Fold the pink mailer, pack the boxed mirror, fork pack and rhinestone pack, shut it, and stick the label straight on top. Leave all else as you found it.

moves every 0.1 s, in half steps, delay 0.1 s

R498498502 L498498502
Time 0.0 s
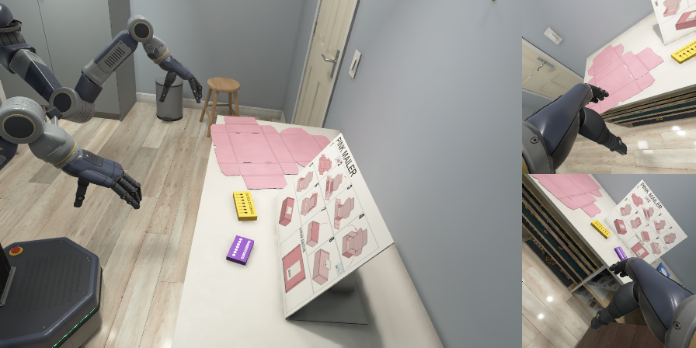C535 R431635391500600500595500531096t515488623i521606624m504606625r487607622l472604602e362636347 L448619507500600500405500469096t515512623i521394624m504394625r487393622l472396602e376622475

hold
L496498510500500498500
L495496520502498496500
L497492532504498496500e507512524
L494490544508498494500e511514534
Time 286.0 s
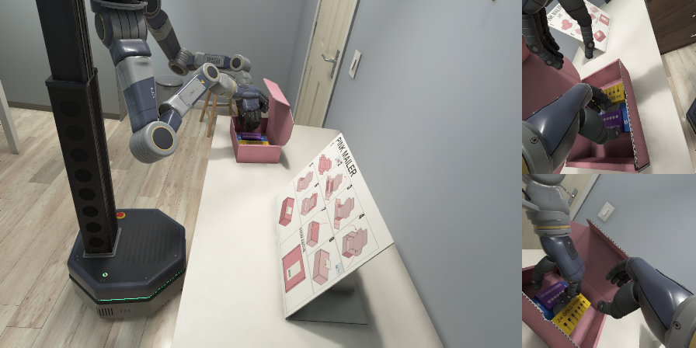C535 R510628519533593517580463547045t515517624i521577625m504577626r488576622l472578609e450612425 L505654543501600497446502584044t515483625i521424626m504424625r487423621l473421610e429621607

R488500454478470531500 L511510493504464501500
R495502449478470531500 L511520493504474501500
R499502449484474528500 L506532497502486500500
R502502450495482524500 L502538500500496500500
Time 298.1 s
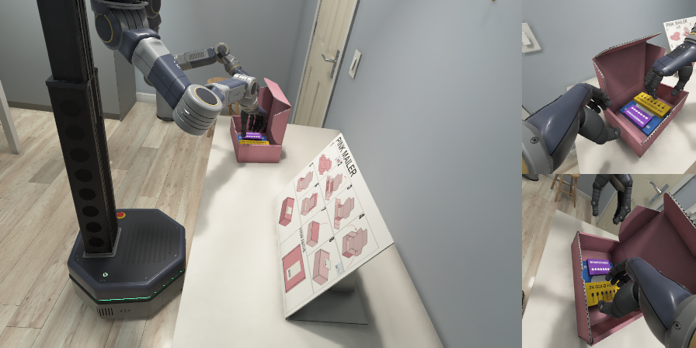C535 R506645521500600500546500589044t515517624i521576625m504576626r488576622l472579609e470588422 L504638573513586450406526520045t515483625i521423626m504423625r487423621l473421610e403632596

L500498502502502498500
hold
hold
hold
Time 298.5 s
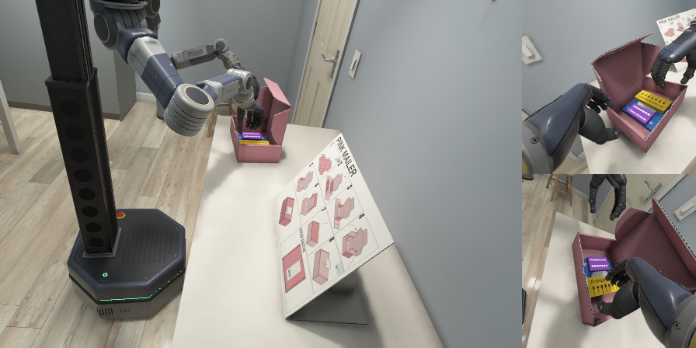C535 R505644519500600500548500588044t515517624i521576625m504576626r488576622l472579609e469588421 L504637574513587452406527523044t515483625i521424626m504423625r487423621l473421610e403631596

R482472467500510500500 L497482508504508484500
R470448434502520498500 L498466516510516469500
R475444416507520495500 L500458518511520463500
R485448411511516491500e406480429 L504456517511520463500
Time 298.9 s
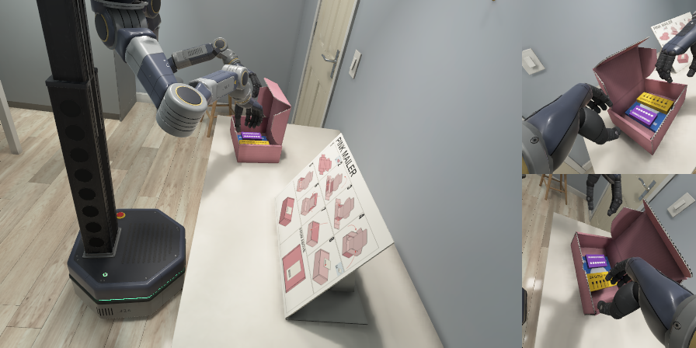C535 R502638512500600501554499584044t515517624i521576625m504576626r488576622l472579609e463587415 L504633576520586454412536530044t515483625i521424626m504423625r487423621l473421610e402631596

R504452410518510486500e388480433 L508456517511520463500
R520460412524502483500 L510458515509520463500
R533466430531494480500 L516460514509518465500
R546468456533490478500 L525462509508516469500
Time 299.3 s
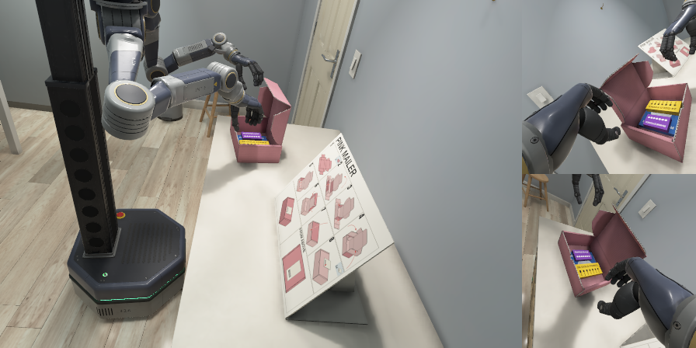C535 R503628493511598514559482579044t515517624i521576625m504576626r488576622l472579609e439583400 L506623579538582456431556546044t515483625i521424626m504423625r487423621l473421610e404630601

R559472483535484476500 L550464500505510480500
R564478506537480477500 L572466487
R564482516537478477500 L569476463e556470536
R564480520533480478500 L552486444
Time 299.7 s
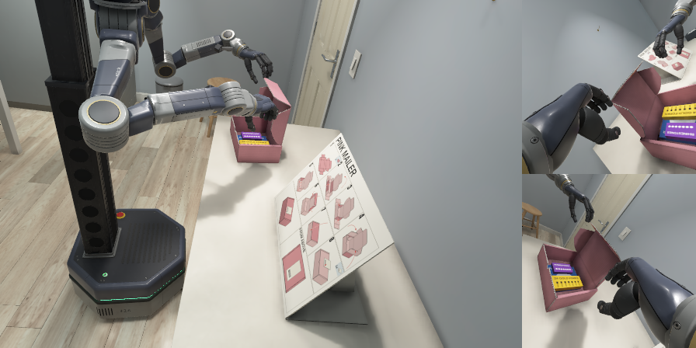C535 R516621489524588542545452575044t515517624i521576625m504576626r488576622l472579609e430597404 L517615579546577456444563553044t515483625i521424626m504423625r487423621l473421610e413625609

R568474533520488486500 L524492459
R570468547e590484522 L504496484
R556472568e585472517
R534482577e566480521
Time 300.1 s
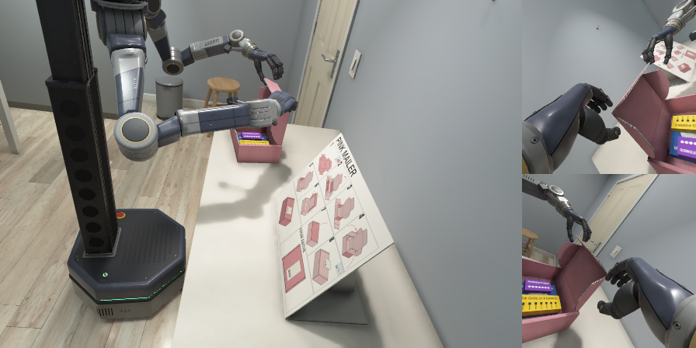C535 R532616496527577558533436570044t515517624i521576625m504576626r488576622l472579609e444605414 L525613571546577456444563553044t515483625i521424626m504423625r487423621l473421610e419622611

R513492552e536490515 L496500501
Re512496504
R496498501
hold
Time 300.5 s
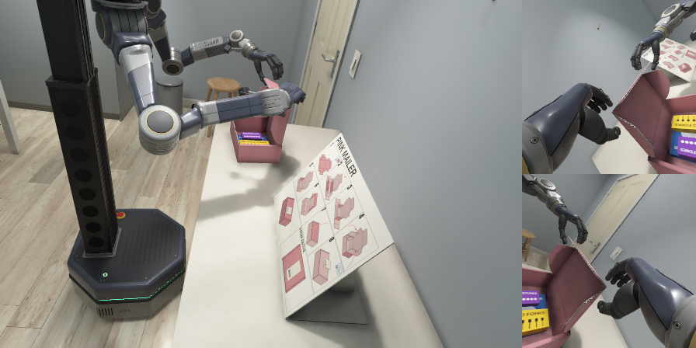C535 R537613507527577557533437570044t515517624i521576625m504576626r488576622l472579609e453602417 L525613572546577456444564553044t515483625i521424626m504423625r487423621l473421610e418622611

hold
hold
L498500502
L498500504
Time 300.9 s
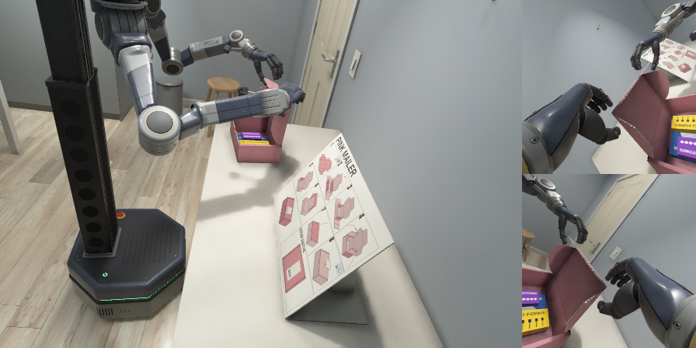C535 R537613507527577557533437570044t515517624i521576625m504576626r488576622l472579609e453602417 L525613571546577456444564553044t515483625i521424626m504423625r487423621l473421610e418622611

hold
hold
R498500502
hold
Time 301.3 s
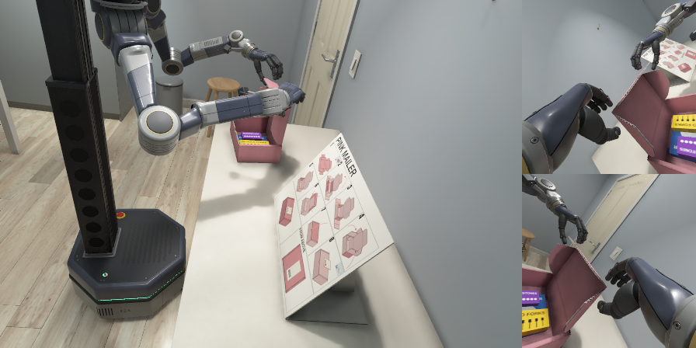C535 R537613507527577557533437570044t515517624i521576625m504576626r488576622l472579609e453602417 L525613572546577456444564553044t515483625i521424626m504423625r487423621l473421610e418622611

R495500509 L499500490
R491504525 L499504474
R490508533 L501508464
R490508531 L502510468
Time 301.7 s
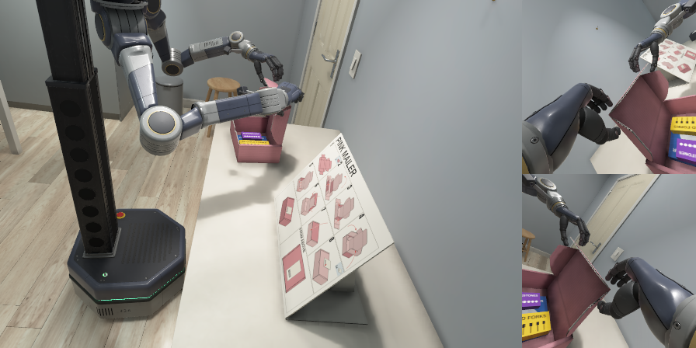C535 R536614511527577557533437570044t515517624i521576625m504576626r488576622l472579609e454602417 L525614568546577456444564553044t515483625i521424626m504423625r487423621l473421610e419623610

R493508523 L501510476
R494512513 L500510488
R497510506t501501500 L499508494
R498508502 L498508498t501499500
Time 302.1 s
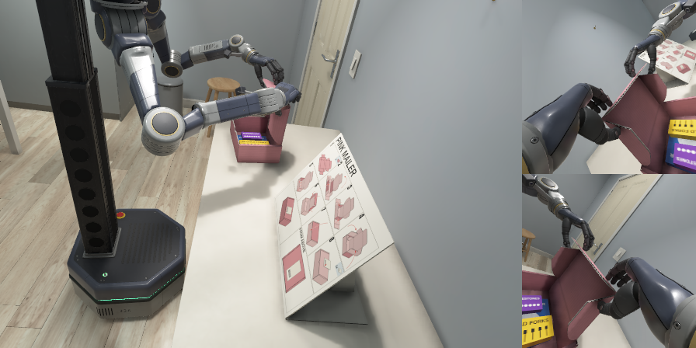C535 R535616515527577557533436570045t514517624i521577625m504576626r488576622l472579609e454604419 L526616564546577456444564553045t514483625i521423626m504423625r487423621l473421610e419624608

R492508501502496500500i500499500 L492508499498504498500
R482508498506490499500e487518506 L482508498497510496500
R474508495509486495500 L474508497495514493500
R472508494509484495500i500498500 L472508496493516495500
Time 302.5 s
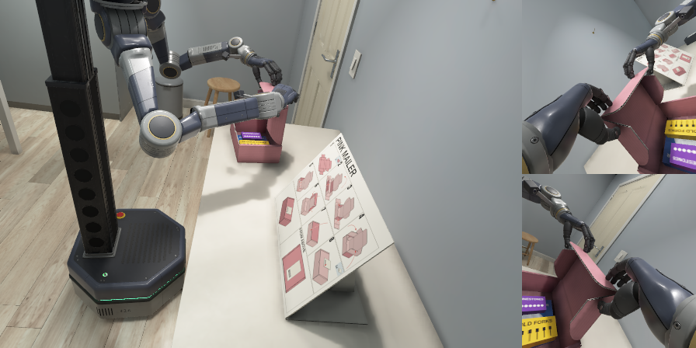C535 R532618514525574562527433569045t515517624i521577625m504577626r488576622l472579609e451608421 L522618563546574451450567555045t515483625i521423626m504423625r487423621l473421610e417626606

R472512494508480497500 L472510496493520495500i500502499
R471514494506478499500m499499499 L470514496493522495500
R471516494506476499500t501502500 L470516496495524495500
R472518494506472499500t501502501 L470518496494528497500t502499499m501502500
